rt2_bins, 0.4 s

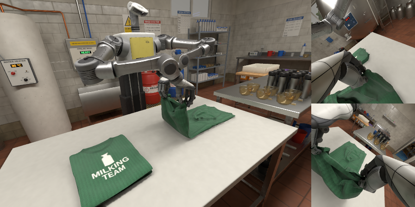R 624 -152 1030, 0 -1 -100, 20 98 -1, 1, tips 18 44 133, 25 62 135, 6 62 135, -11 57 131. L 442 -112 1031, -1 -8 -100, 20 98 -8, 1, tips 17 -44 134, 25 -61 135, 6 -61 136, -11 -55 132. Base. Camera 1027 -695 1308, -70 61 -37, 67 74 -7

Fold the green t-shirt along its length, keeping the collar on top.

0 134 165 160 122 130 128 255 128 128 128 128 128 128 128 128 128 128 128 128 134 164 160 124 129 127 255 128 128 128 128 128 128 128 128 128 128 128 128 128 128 128
